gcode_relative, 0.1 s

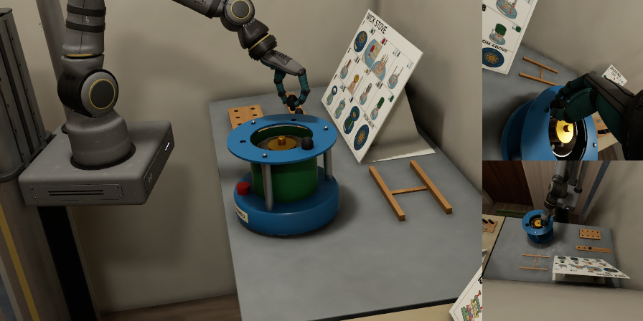R 497 39 226, 0 0 -100, 94 -34 0, 17, tips 13 23 104, 20 53 105, 5 53 105. Base. Camera 609 -1187 734, -17 87 -46, 99 14 -10

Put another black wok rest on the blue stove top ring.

G91 G1 X1.0 Y0.0 Z-2.0 A0.0 B0.0 C0.0 S2.5
